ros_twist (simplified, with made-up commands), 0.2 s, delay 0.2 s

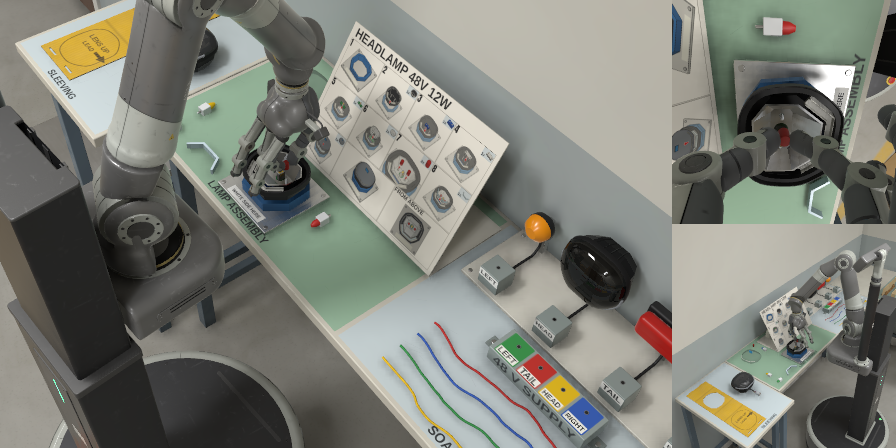R 410 68 102, -8 3 -100, -99 7 8, 7, tips 0 -16 175, 30 94 176, 0 15 178, -30 95 176. Camera -305 -864 1322, 43 47 -77, 75 -66 1

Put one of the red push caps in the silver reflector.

twist: {linear: {x: 0.000, y: -0.001, z: -0.118}, angular: {x: 0.00, y: 0.00, z: 0.00}}
gripper: {position: 0.000}
thumb: {thumb_x: 0.000, thumb_y: 0.000, thumb_z: 0.000}
index: {index_x: 0.000, index_y: 0.000, index_z: 0.000}
middle: {middle_x: 0.000, middle_y: 0.000, middle_z: 0.000}
ring: {ring_x: 0.000, ring_y: 0.000, ring_z: 0.000}
